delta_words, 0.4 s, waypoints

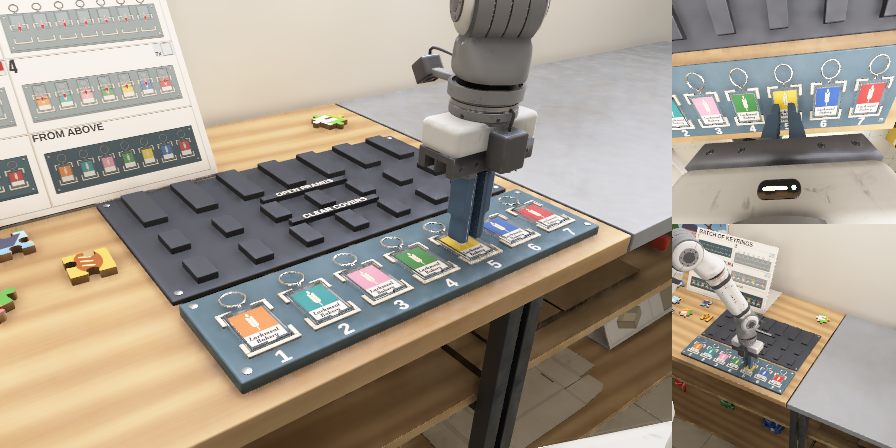R 141 293 546, 0 100 -1, 81 1 58, 10. Camera 317, 1 47 88, 100 -2 0

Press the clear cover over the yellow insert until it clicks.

R right 2 down 12 away 2 tipaway 0
